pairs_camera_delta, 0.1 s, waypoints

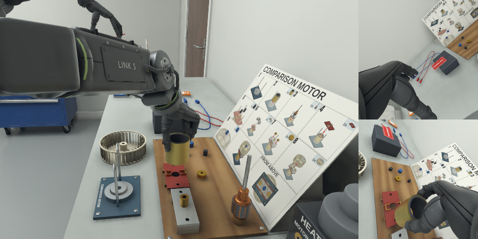R -4 51 577, -3 92 40, 65 -28 71, 48, tips 13 9 104, 20 69 105, 5 70 105, -9 35 47, -18 35 43. L -266 -300 908, -4 92 40, -99 3 -16, 81, tips 13 10 103, 18 -89 104, 3 -90 105, -11 -90 102, -24 -88 86. Base. Camera 1266, 4 -92 -40

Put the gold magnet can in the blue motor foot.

R: position x=-68 y=-26 z=-26 rotation rx=-0.2 ry=+4.2 rz=+2.0 grip=-15 thumb thumb_x=+2 thumb_y=+31 thumb_z=-7 index index_x=-2 index_y=-17 index_z=-3 middle middle_x=+0 middle_y=-16 middle_z=-4 ring ring_x=+0 ring_y=+0 ring_z=+0 little little_x=+0 little_y=+0 little_z=+1 | L: position x=+0 y=+0 z=+0 rotation rx=+0.1 ry=+0.0 rz=-0.1 | base forward=+0 left=+0 turn_left=+0.0
